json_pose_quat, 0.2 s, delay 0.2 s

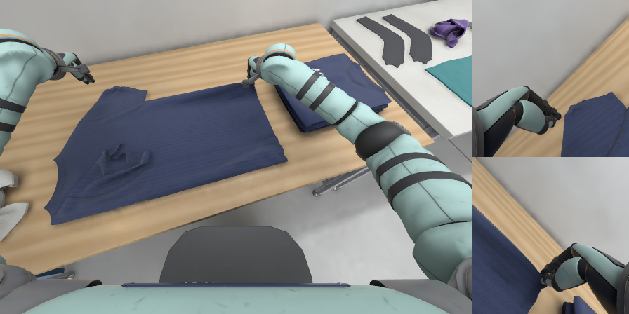R 679 -53 866, 24 7 -97, 94 24 25, 0, tips 13 33 104, 18 42 106, 2 39 105. L 600 444 927, 19 6 -98, -92 -35 -20, 0, tips 12 -42 100, 20 -40 105, 3 -38 104. Base. Head 0 53. Camera 162 2 1291, 44 0 -90, 0 -100 0
{"right": {"position": [0.679, -0.053, 0.866], "rotation": [0.071, 0.606, 0.786, 0.102], "gripper": 0.000, "thumb": [0.013, 0.033, 0.104], "index": [0.018, 0.042, 0.106], "middle": [0.002, 0.039, 0.105]}, "left": {"position": [0.600, 0.444, 0.927], "rotation": [0.079, -0.819, 0.565, -0.060], "gripper": 0.000, "thumb": [0.012, -0.042, 0.100], "index": [0.020, -0.040, 0.105], "middle": [0.003, -0.038, 0.104]}, "base": [0.000, 0.000, 0.000], "head": [0.000, 0.920]}

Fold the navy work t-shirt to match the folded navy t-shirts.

{"right": {"position": [0.673, -0.056, 0.869], "rotation": [0.078, 0.603, 0.785, 0.115], "thumb": [0.017, 0.063, 0.088], "index": [0.015, 0.020, 0.093], "middle": [0.004, 0.030, 0.100]}, "left": {"position": [0.583, 0.439, 0.936], "rotation": [0.080, -0.816, 0.569, -0.062], "thumb": [0.010, -0.038, 0.101], "index": [0.022, -0.042, 0.106], "middle": [0.003, -0.040, 0.105]}}
